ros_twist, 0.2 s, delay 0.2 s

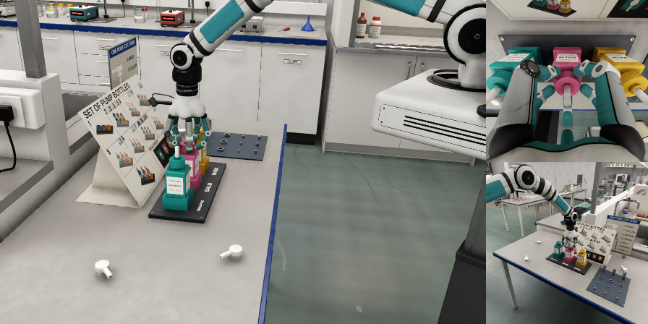R 693 209 139, 0 0 -100, -37 -93 0, 47, tips 0 -31 146, 30 -10 146, 20 25 147, -17 26 146, -30 -8 146. Base. Camera -166 1035 633, 56 -71 -42, -77 -63 4

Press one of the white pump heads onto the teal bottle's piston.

twist: {linear: {x: -0.004, y: 0.000, z: 0.142}, angular: {x: -0.01, y: 0.01, z: 0.28}}
gripper: {position: 0.045}
thumb: {thumb_x: 0.000, thumb_y: 0.000, thumb_z: 0.000}
index: {index_x: -0.011, index_y: 0.007, index_z: -0.002}
middle: {middle_x: -0.010, middle_y: -0.012, middle_z: -0.002}
ring: {ring_x: 0.000, ring_y: -0.011, ring_z: -0.002}
little: {little_x: 0.011, little_y: 0.001, little_z: -0.002}
cmd_vel: {linear: {x: 0.000, y: 0.000}, angular: {z: 0.00}}
